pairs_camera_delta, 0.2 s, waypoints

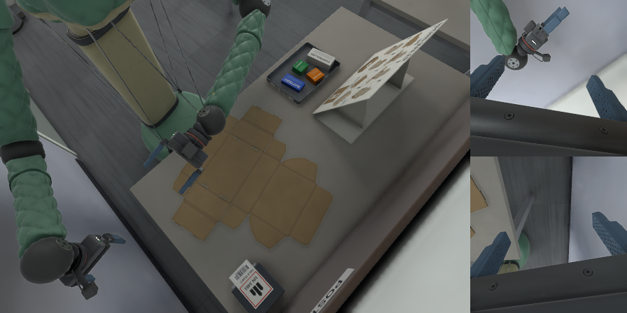R -359 285 706, 9 37 93, -59 77 -25, 110. L -192 57 702, -58 78 -22, 72 62 30, 110. Base. Camera 929, -9 -37 -93

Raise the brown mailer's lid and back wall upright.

R: position x=+0 y=+0 z=+0 rotation rx=-0.1 ry=+0.0 rz=+0.0 | L: position x=+20 y=+15 z=-8 rotation rx=+4.8 ry=-26.6 rz=-2.8 | base forward=+0 left=+0 turn_left=+0.0
